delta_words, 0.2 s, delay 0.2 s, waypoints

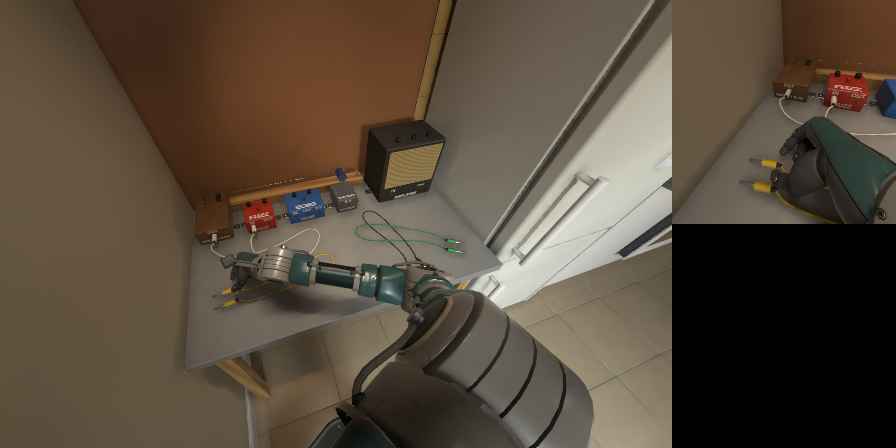R -284 630 360, -56 79 -25, -35 4 93, 12, tips 15 27 124, 16 67 125, 7 43 74, -10 40 66, -22 39 59. Base. Head -46 47. Camera 685, 0 74 68, 100 0 0

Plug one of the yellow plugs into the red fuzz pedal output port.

R down 8 away 1 tipaway 1 ccw 4 tipleft 1 open 1t500500500i500500500m500500499r500500500l500500500 B500500500
